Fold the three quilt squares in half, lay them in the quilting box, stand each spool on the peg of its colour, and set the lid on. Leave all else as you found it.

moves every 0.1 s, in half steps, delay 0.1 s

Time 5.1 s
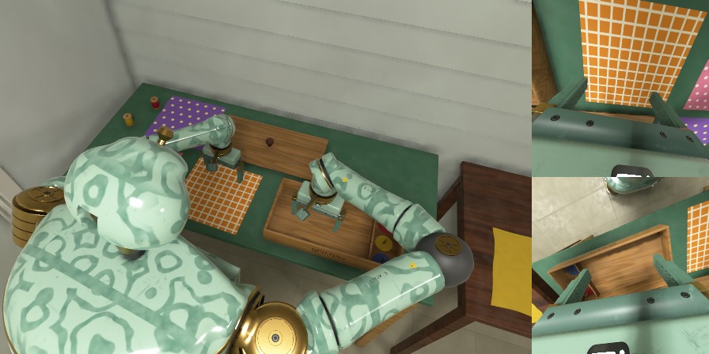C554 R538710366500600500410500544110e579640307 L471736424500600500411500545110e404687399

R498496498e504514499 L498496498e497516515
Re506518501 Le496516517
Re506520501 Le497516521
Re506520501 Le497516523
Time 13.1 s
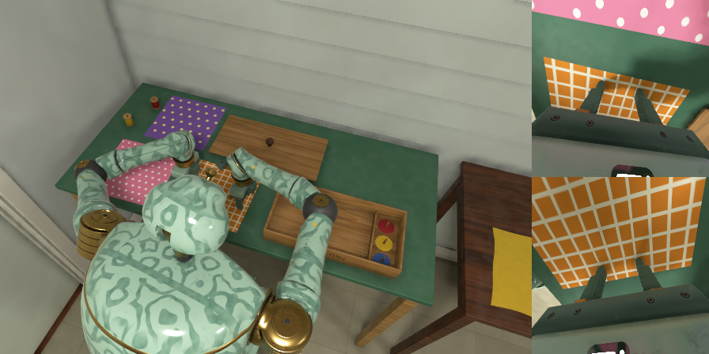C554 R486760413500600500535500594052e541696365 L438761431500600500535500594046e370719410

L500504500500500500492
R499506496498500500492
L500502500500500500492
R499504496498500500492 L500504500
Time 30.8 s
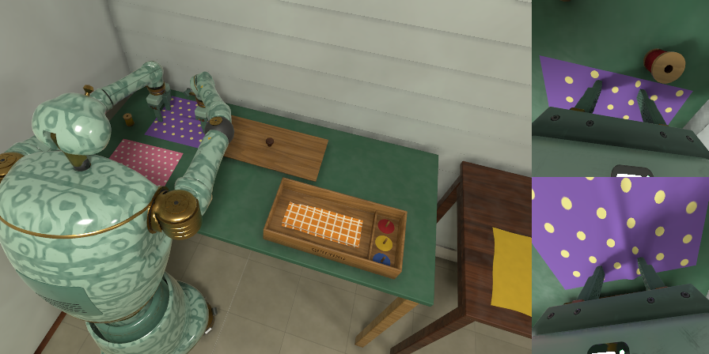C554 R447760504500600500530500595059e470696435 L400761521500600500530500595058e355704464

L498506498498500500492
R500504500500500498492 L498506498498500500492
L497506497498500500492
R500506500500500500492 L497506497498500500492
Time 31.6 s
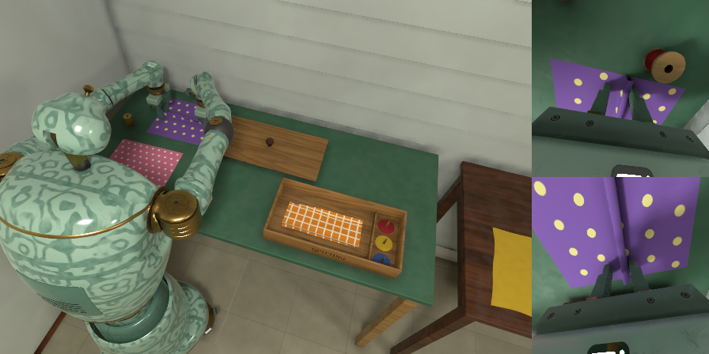C554 R447760504500600500530500596030e470696435 L400761521500600500530500595029e356704464

L498506498498500500492
R500506500500500498492 L498504498498500500492
L497506497498500500492
R500506500498500500493 L498506498500500500492
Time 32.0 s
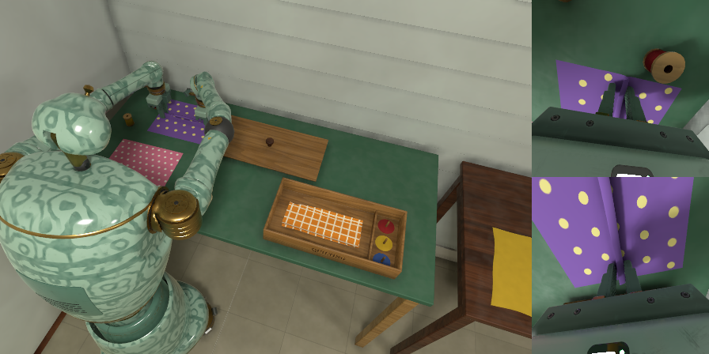C554 R447760504500600500529500596016e469696435 L400761521500600499530500595015e356704464

L500506498500500500493
R502504500500500500497
L500506498498500500497
R500506500500500500497
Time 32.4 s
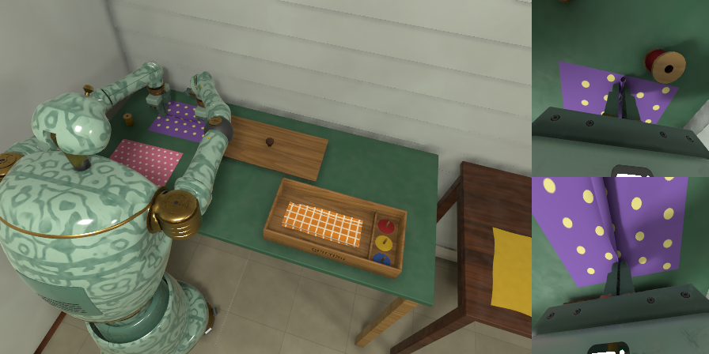C554 R447760504500600500529500596002e469696436 L400761520500600500530500595002e355705464

L498506498498500500497
hold
hold
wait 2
R502498500 L500498498
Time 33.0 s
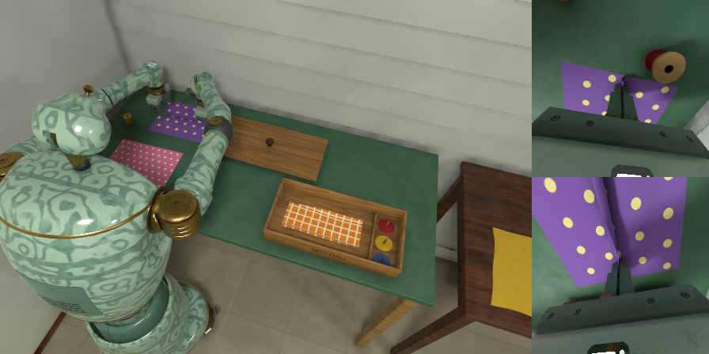C554 R447760504500600500530500596002e469696436 L400761520500600499530500595002e355704464

R502490498 L500490498
R500472498 L498472498
R499450496 L497452497
R497434495 L499434494
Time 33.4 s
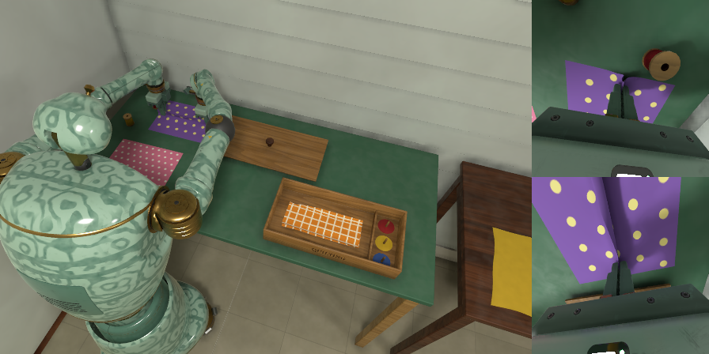C554 R447755504500600500529500596002e471693435 L399756520500600499530501595002e354702464

R496426493 L498426492
R498418490 L498416490
R497412488 L495414487
R495410489498500500500 L495412487
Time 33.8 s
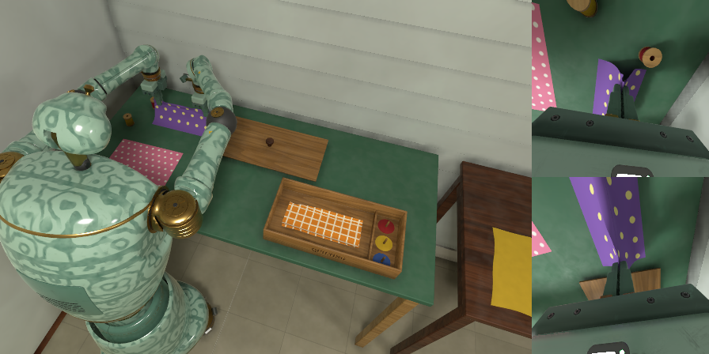C554 R447737503500600500529500596002e472682434 L399739519500600499530501595002e351695466

R495414489 L495414489500500502500
R495414489 L497414488
R495422489 L497420488
R496440493 L498440490
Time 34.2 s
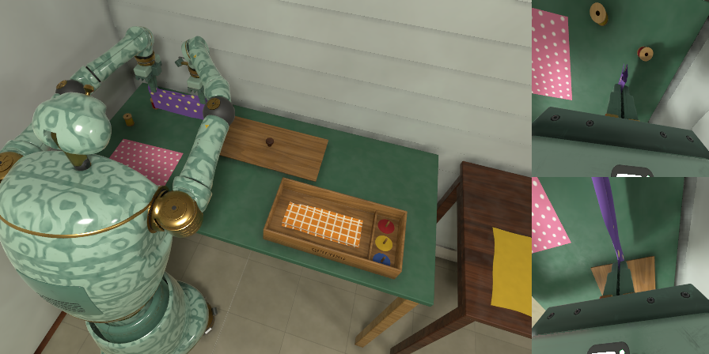C554 R446720500500600500530500596002e470672432 L398721516499600500530501595002e352685465

R499462496 L499462494
R500482498 L500482498
R500494498
L500500498502500500500
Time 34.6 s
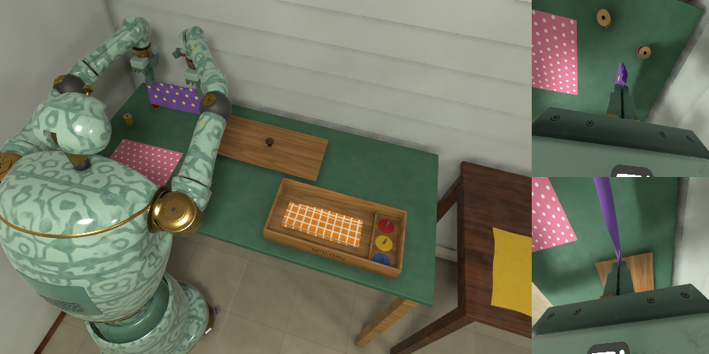C554 R446715500500600499530501596002e469669432 L398716516499600499530501595002e352682464

hold
hold
hold
hold
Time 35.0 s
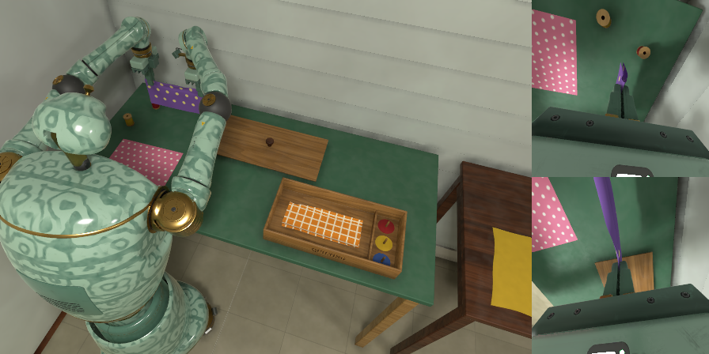C554 R446715500500600499530501596002e469669432 L398716516499600500530500595002e352682465

R502500498
hold
hold
hold
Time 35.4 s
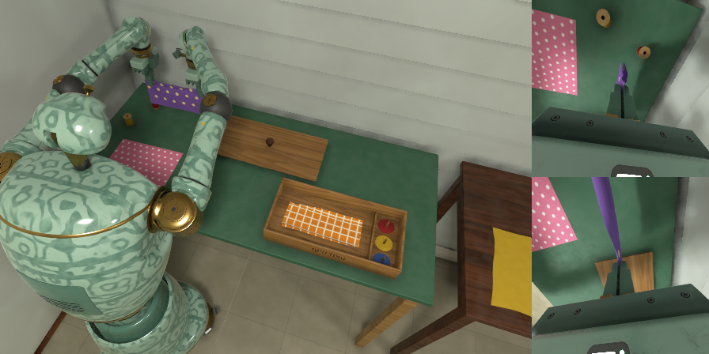C554 R446715500500600499530501596002e469669432 L398716516499600500530500595002e352682465

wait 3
B499499500
B498494498
L502498498 B495488497
L505498497500500500500 B493482495
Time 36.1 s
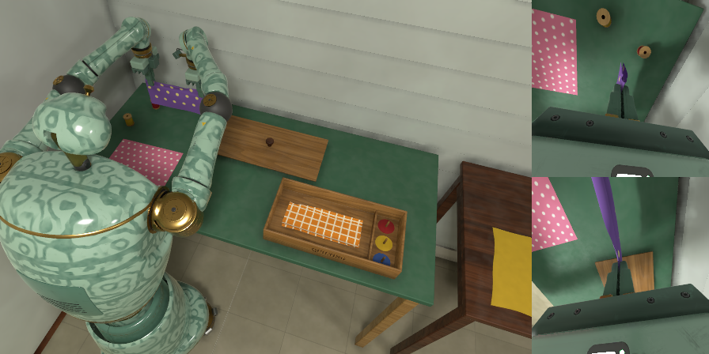C554 R447715499500600499530501595002e472669430 L400716515500600500530500595002e354682463

B490476493
B488470492
B485464491
B483459489
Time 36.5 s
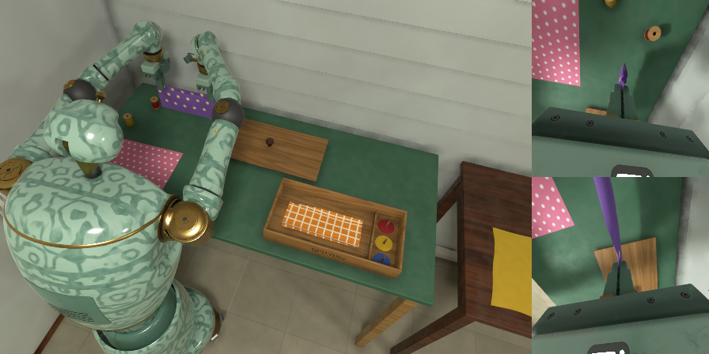C554 R460715490500600499532501595002e485669420 L413716507500600500532500595002e368682456

B482455488
L500498498 B480451487
B479449486
B478447486
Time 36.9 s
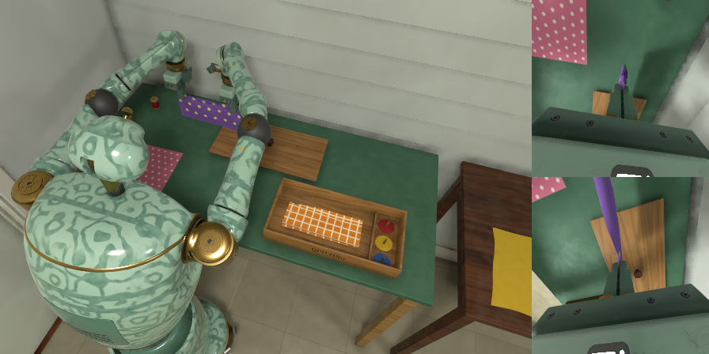C554 R483715475500600499535501594002e505670403 L436716493500600500536500593002e390682443

B476444485
B476443485
B476442484
B476442485
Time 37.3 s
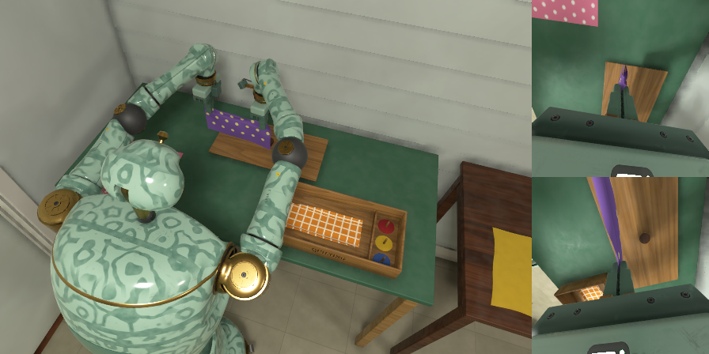C554 R509715454500600499539501592002e528669381 L463716475500600500540500592002e415682427

B476443485
B477445485
B478447486
B480451487
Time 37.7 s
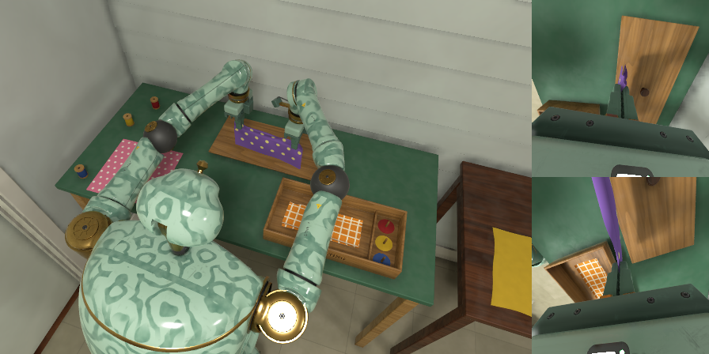C554 R535715432500600499543501590002e550669359 L490716455500600500544500590002e439682410

B481454488
B483459489
B484463490
B487468491
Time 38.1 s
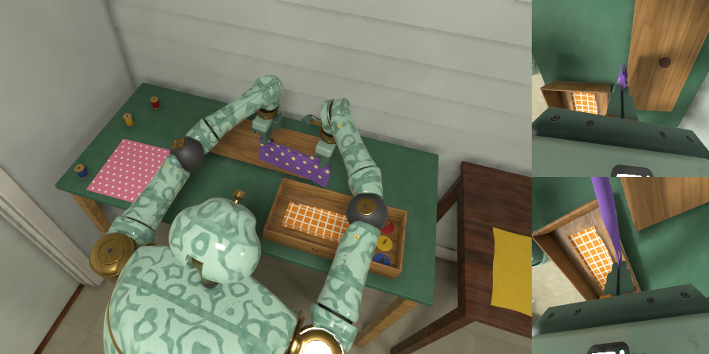C554 R554715415500600499547501589002e566670342 L510716439499600500547500588002e457682396

B489473493
B492480494
B494485496
B497492498
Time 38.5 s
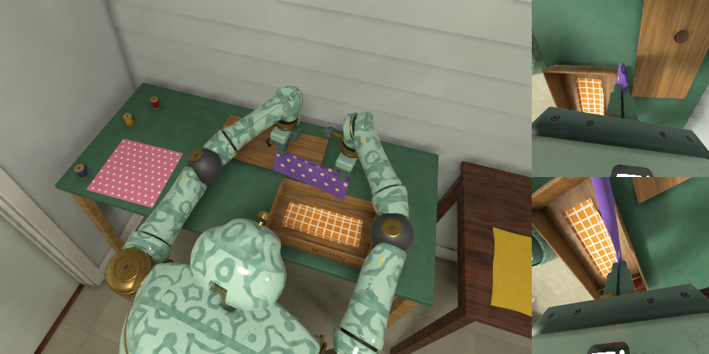C554 R565715404500600499548501588002e574670333 L521716430500600500549500587002e466682389

R498500500
hold
hold
hold
